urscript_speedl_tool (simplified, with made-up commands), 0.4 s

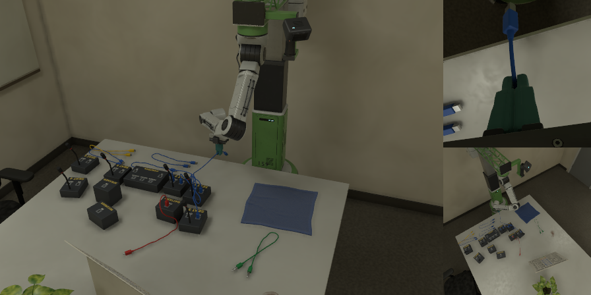R -48 1237 2015, -1 100 0, 89 1 -45, 4. Base. Camera 1314, -2 51 86, 100 3 0

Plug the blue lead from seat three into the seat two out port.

speedl(in_tool([-0.078, 0.084, -0.181, 0.00, 0.00, 0.29]), a=5)
rq_move(255)
set_base([0.000, 0.000, 0.000])
